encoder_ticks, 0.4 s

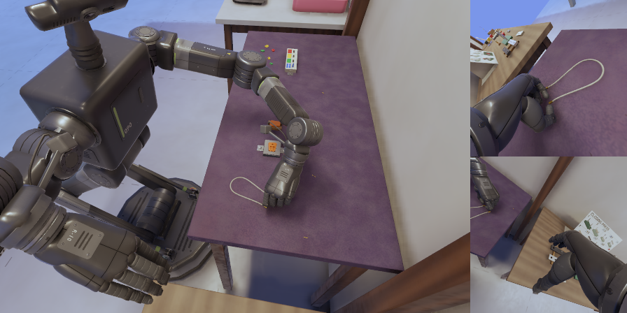R joints 6 85 52 129 -85 102 -144, 332 -379 1055, 0 0 -100, 100 0 0, 96, tips 15 -12 123, 21 106 124, 4 106 125, -13 107 122, -28 104 102. L joints 87 10 -82 64 109 -70 -61, 527 -63 800, 0 0 -100, 31 95 0, 7, tips 17 -31 107, 18 -63 108, 6 -43 74, -10 -40 66, -21 -39 60. Torso joints 190. Base. Camera 540 -454 1480, -19 59 -78, 96 26 -3
2115,3018,2642,3518,1082,3207,412,96,15,-12,123,21,106,124,4,106,125,-13,107,122,-28,104,102,3042,2166,1110,2775,3292,1254,1355,7,17,-31,107,18,-63,108,6,-43,74,-10,-40,66,-21,-39,60,190,0,0,2048

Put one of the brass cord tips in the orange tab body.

2115,3019,2642,3518,1082,3206,413,96,15,-12,123,21,106,124,4,106,125,-13,107,122,-28,104,102,3036,2164,1109,2772,3288,1258,1351,4,17,-34,107,18,-59,108,5,-44,74,-10,-40,67,-21,-39,60,190,0,0,2048
